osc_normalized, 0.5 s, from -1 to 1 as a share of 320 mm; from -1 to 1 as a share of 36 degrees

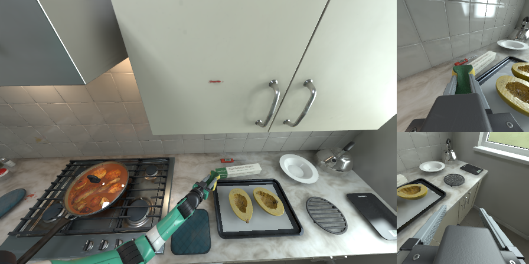R 535 -200 1112, 84 0 -54, 0 -100 0, 80. L 530 343 1042, 87 32 -37, 37 -93 6, 29. Base. Head 55 41. Camera 248 69 1727, 43 62 -66, 82 -57 0

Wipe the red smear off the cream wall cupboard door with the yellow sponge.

[0.000, 0.000, 0.000, 0.000, 0.000, 0.000, -1.00, 0.054, -0.205, 0.223, 0.241, -0.414, -0.311, 0.32, 0.000, 0.000, 0.000, 0.000, 0.000]
